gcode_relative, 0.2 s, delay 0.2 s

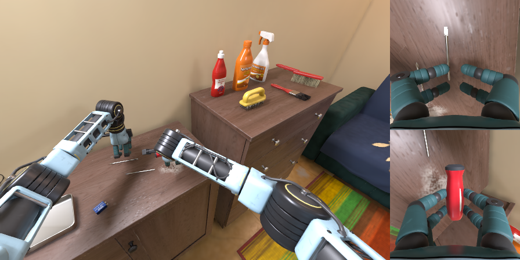R 569 197 92, 58 24 -78, 72 30 63, 23, tips 19 -19 130, 19 20 131, -19 20 130, -19 -19 130. L 574 411 37, 0 0 -100, 91 41 0, 16, tips 19 16 109, 19 -16 109, -19 -16 109, -19 16 109. Camera 139 19 571, 76 15 -63, 19 -98 0

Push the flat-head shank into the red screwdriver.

T1 G91 G1 X0.0 Y0.0 Z0.0 A0.0 B0.0 C0.0 S8.1
T2 G91 G1 X-5.4 Y4.6 Z0.0 A0.0 B0.0 C0.3 S16.5
